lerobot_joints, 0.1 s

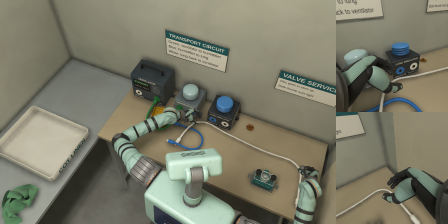R joints 18 37 11 119 66 -99 111, 512 -322 202, 45 61 -66, 70 -70 -17, 23, tips 13 22 104, 20 57 106, 5 57 105. L joints 25 60 -23 104 71 -46 65, 539 261 131, 19 -61 -77, -98 -17 -11, 33, tips 13 -17 105, 20 -62 105, 5 -63 105. Torso joints 303. Base. Camera -387 -198 1569, 49 35 -80, 55 -83 -3
{"right_j1.pos": 18.3, "right_j2.pos": 36.8, "right_j3.pos": 10.6, "right_j4.pos": 119.2, "right_j5.pos": 65.9, "right_j6.pos": -98.6, "right_j7.pos": 111.1, "right_grip.pos": 28, "right_thumb_x.pos": 12.7, "right_thumb_y.pos": 21.7, "right_thumb_z.pos": 104.5, "right_index_x.pos": 19.6, "right_index_y.pos": 57.0, "right_index_z.pos": 105.6, "right_middle_x.pos": 5.2, "right_middle_y.pos": 56.8, "right_middle_z.pos": 105.3, "left_j1.pos": 24.7, "left_j2.pos": 59.8, "left_j3.pos": -22.8, "left_j4.pos": 103.7, "left_j5.pos": 71.2, "left_j6.pos": -45.6, "left_j7.pos": 65.4, "left_grip.pos": 41, "left_thumb_x.pos": 12.9, "left_thumb_y.pos": -16.5, "left_thumb_z.pos": 104.6, "left_index_x.pos": 20.2, "left_index_y.pos": -62.0, "left_index_z.pos": 105.2, "left_middle_x.pos": 5.1, "left_middle_y.pos": -62.6, "left_middle_z.pos": 104.9, "t1.pos": 303.1, "forward.pos": 0.0, "left.pos": 0.0, "turn_left.pos": 0.0}

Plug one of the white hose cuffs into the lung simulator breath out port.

{"right_j1.pos": 18.3, "right_j2.pos": 36.8, "right_j3.pos": 10.6, "right_j4.pos": 119.1, "right_j5.pos": 65.8, "right_j6.pos": -98.6, "right_j7.pos": 111.1, "right_grip.pos": 28, "right_thumb_x.pos": 12.9, "right_thumb_y.pos": 21.8, "right_thumb_z.pos": 104.7, "right_index_x.pos": 19.6, "right_index_y.pos": 57.2, "right_index_z.pos": 105.6, "right_middle_x.pos": 5.2, "right_middle_y.pos": 56.9, "right_middle_z.pos": 105.4, "left_j1.pos": 26.2, "left_j2.pos": 63.9, "left_j3.pos": -25.2, "left_j4.pos": 98.9, "left_j5.pos": 91.2, "left_j6.pos": -42.8, "left_j7.pos": 43.0, "left_grip.pos": 41, "left_thumb_x.pos": 13.0, "left_thumb_y.pos": -16.3, "left_thumb_z.pos": 104.6, "left_index_x.pos": 20.2, "left_index_y.pos": -62.1, "left_index_z.pos": 105.2, "left_middle_x.pos": 5.0, "left_middle_y.pos": -62.7, "left_middle_z.pos": 104.9, "t1.pos": 303.1, "forward.pos": -0.1, "left.pos": 0.0, "turn_left.pos": 0.0}
